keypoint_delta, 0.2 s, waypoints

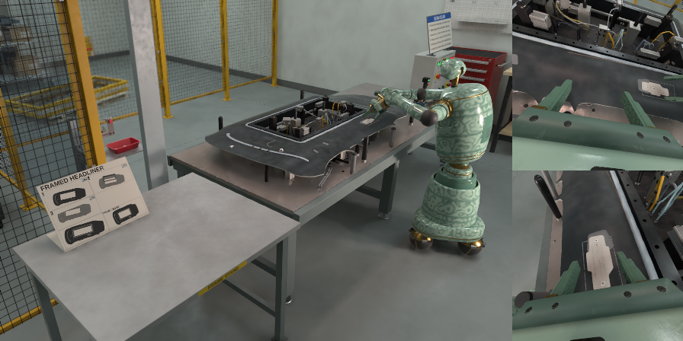R 820 970 2856, -57 66 -49, -74 -15 66, 68. L 719 857 2574, -56 65 52, 68 -1 73, 90. Base. Camera 1872, 0 44 90, 100 0 0

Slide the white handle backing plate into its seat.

R569471541465493512487490532 L500499500500500501500501501 B500500500
